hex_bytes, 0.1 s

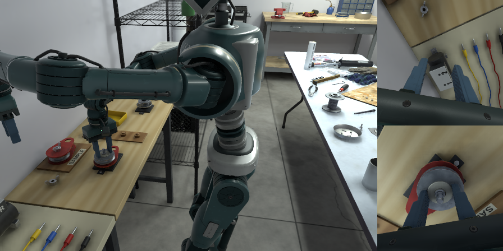R -316 607 870, -1 100 0, -72 0 -70, 38. L -479 403 659, 0 100 0, 69 0 -73, 41. Base. Camera 669, 0 49 87, 100 0 0

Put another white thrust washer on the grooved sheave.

802801807800800800873800800800800800800A17800800800
